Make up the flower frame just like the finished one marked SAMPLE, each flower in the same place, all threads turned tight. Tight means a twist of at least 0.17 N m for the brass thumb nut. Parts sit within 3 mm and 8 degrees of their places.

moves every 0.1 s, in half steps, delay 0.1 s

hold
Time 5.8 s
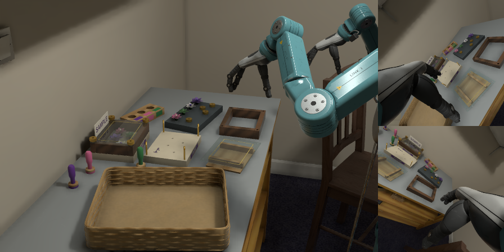C525 R618630649500600500416500554096t515488623i524605624m506606625e686625671 L544623580500600500584500446096t515512623i521394624m504394625e573609502

hold
Ri501500500
Ri502500500m501500500
Rm502500500
Rm502500500
hold
Ri501500500
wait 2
B502500504
B507502513
B514504526
B520506539
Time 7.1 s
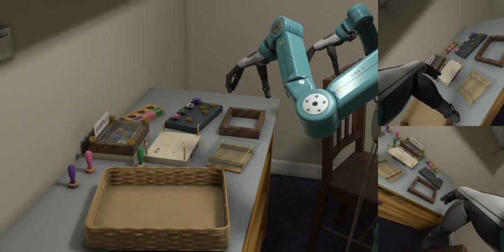C525 R614630648500600500414500551096t515488623i524605624m506606625e683625671 L542623577500600500586500449096t515512623i521394624m504394625e572609501

B526507550
B531509559
B535510566
B537511571
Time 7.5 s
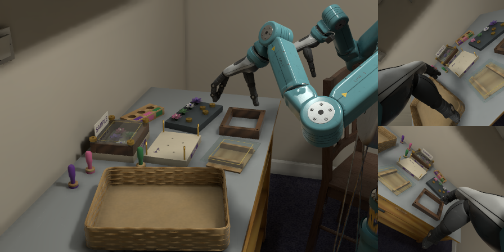C525 R589630640500600500407500537096t515488623i524605624m506606625e656625674 L529623558500600500593500463096t515512623i521394624m504394625e572609489

B538512573
B538513574
B536512572
B534511567
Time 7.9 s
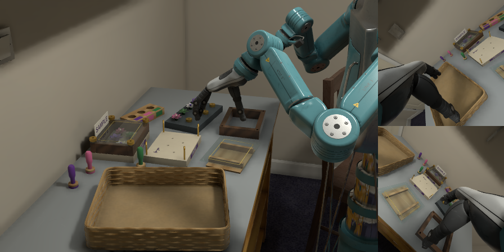C525 R556630622500600500401500515096t515488623i524605624m506606625e615625670 L517623529500600500599500485096t515512623i521394624m504394625e574609472

B531509559
B526507551
B521506540
B515504528
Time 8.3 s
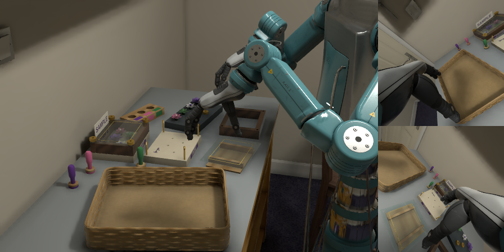C525 R535630604500600500400500497096t515488623i524605624m506606625e582625661 L513624505500600500600500503096t515512623i521394624m504394625e580609458

B508502516
hold
hold
hold
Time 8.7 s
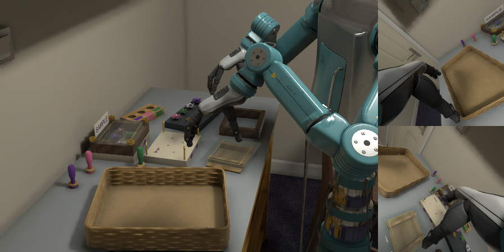C525 R531630599500600500400500493096t515488623i524605624m506606625e572625656 L512623499500600500600500507096t515512623i521394624m504394625e582609454

hold
hold
hold
hold
E493500
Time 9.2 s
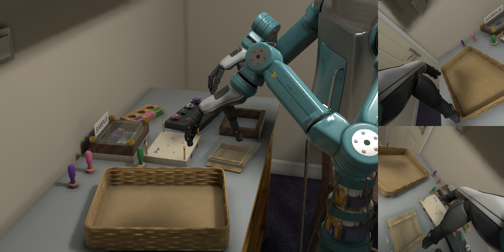C525 R531630599500600500400500493096t515488623i524605624m506606625e573625656 L512623499500600500600500507096t515512623i521394624m504394625e582609454

E471499
E439497
E407496
E387495
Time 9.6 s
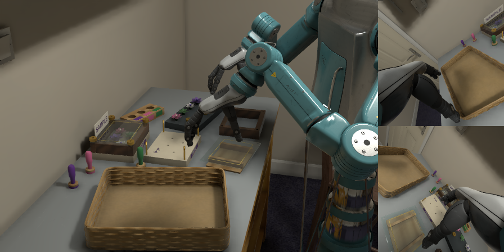C525 R531630599500600500400500493096t515488623i524605624m506606625e573625656 L512623499500600500600500507096t515512623i521394624m504394625e582609454

E384495
E399496
E430497
hold
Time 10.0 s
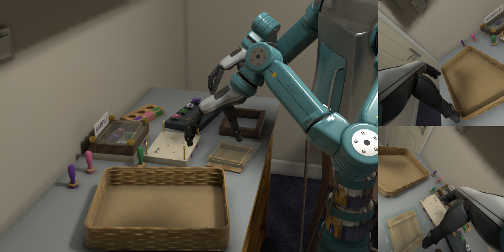C525 R531630599500600500400500493096t515488623i524605624m506606625e573625656 L512623499500600500600500507096t515512623i521394624m504394625e582609454

hold
hold
hold
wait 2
R499502503i500498501
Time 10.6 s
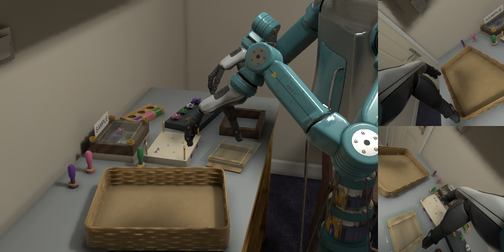C525 R531630599500600500400500493096t515488623i524605624m506606625e573625656 L512623499500600500600500507096t515512623i521394624m504394625e582609454

R493510523500498500500t500505501i500491501m500494500
R485520547500494500500t500511501i500486501m500488500
R475532573500490500500t500511501i500488500m500488500
R469540589500488500500t500513500i500490500m500488500
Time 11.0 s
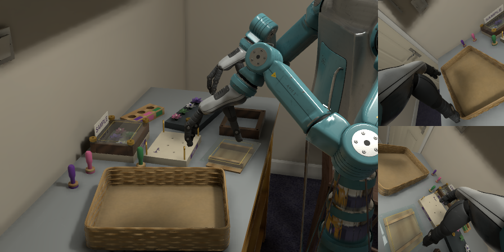C525 R529632604500600500400500491090t515493624i524596626m506600625e577624662 L512623499500600500600500507096t515512623i521394624m504394625e582609454

R467544597500488500500t500512500i500489500m500488500
R468544599498488501500t500512500i500489500m500488500
R468542599498490501500t500504500i500499500m500498500
R467542597501490502500t501516499i499494500m500493499
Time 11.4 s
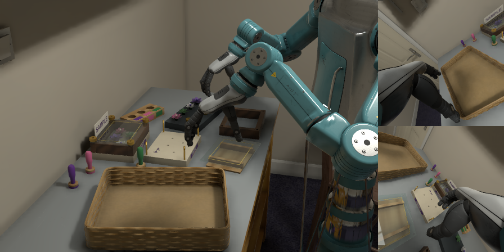C525 R523641624501600500402501482060t515508624i524582626m506585625e592616681 L512623499500600500600500507096t515512623i521394624m504394625e582609454

R467544597501488502500t500503500i500498500m500496500
R467544597500488500500t500503500i500498500m500497500
R465542598500488500500t499497500m500499500
R465542598500488500500
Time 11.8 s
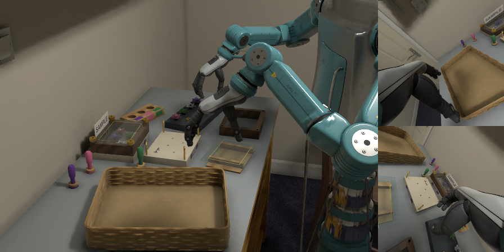C525 R515651647501600500404501473049t516515624i524579626m506580625e601604691 L512623499500600500600500507096t515512623i521394624m504394625e582609454

R467544597501488502500
R467544597501488502500
R468544599500488500500
R468544599500488500500
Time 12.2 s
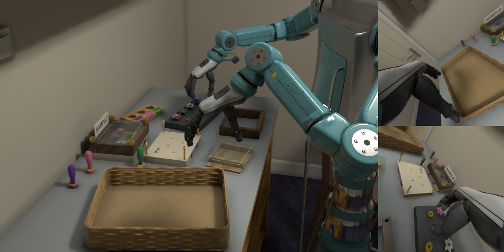C525 R509660665500600500406500465050t515515624i524580626m506580625e600602692 L512623499500600500600500507096t515512623i521394624m504394625e582609454

R467544597501488502500
R468542591501488502500
R475534573503492501500
R484524550503494501500
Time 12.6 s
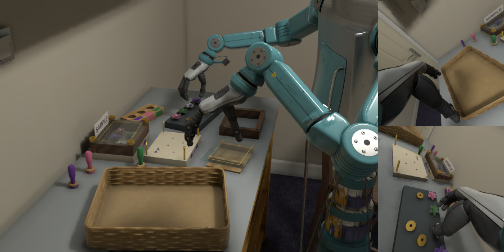C525 R502669686500600499410500457050t515515624i524580626m506580625e591607687 L512623499500600500600500507096t515512623i521394624m504394625e582609454

R493512526
R498504508
R499500503502500499500
hold
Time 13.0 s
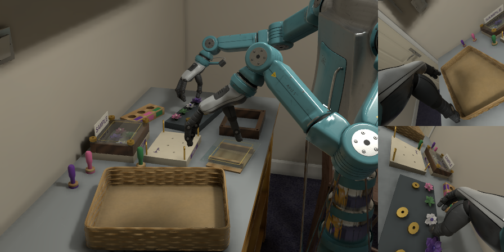C525 R499672693500600500411499454050t515515624i524580626m506580625e585608684 L512623499500600500600500507096t515512623i521394624m504394625e582609454

hold
R501516502
R502532503500498500500
R501536502
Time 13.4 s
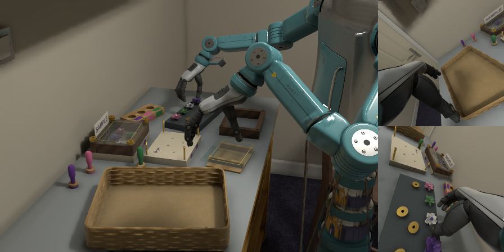C525 R499673693500600500411500454050t515515624i524580626m506580625e584608683 L512623499500600500600500507096t515512623i521394624m504394625e582609454

R500532500
R500530500
R501526502
R500516500
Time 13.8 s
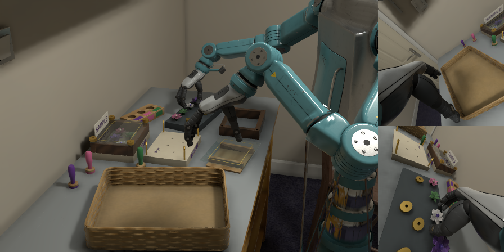C525 R500680693500600500411500454050t515515624i524580626m506580625e581611680 L512623499500600500600500507096t515512623i521394624m504394625e582609454

R500506500
hold
Rt500503500i500497499m500498500
Rt500505500i500495499m500496500
Ri500495500m500496500
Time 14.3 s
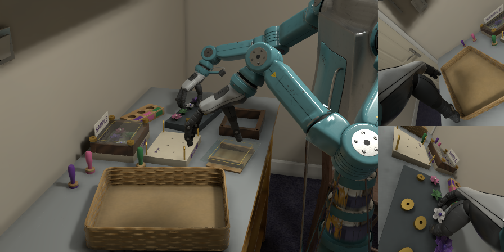C525 R500682693500600500411500454048t515516624i524578625m506579625e580612679 L512623499500600500600500507096t515512623i521394624m504394625e582609454

Rt500504500i500496500m500496500
Rt500504500i500496500m500496500
Ri500495500m500496500
Rt500504500m500496500
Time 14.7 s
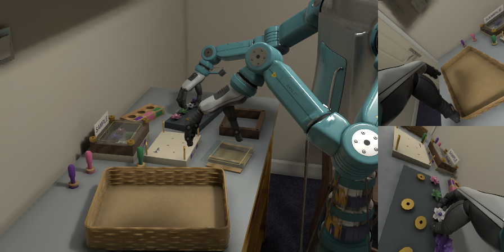C525 R500682693500600500411500454037t515521624i524573625m506573625e580611679 L512623499500600500600500507096t515512623i521394624m504394625e582609454

Rt500504500i500496500m500496500
Rt500504500i500496500m500496500
Rt500504500i500496500m500496500
Rt500504500i500496500m500496500
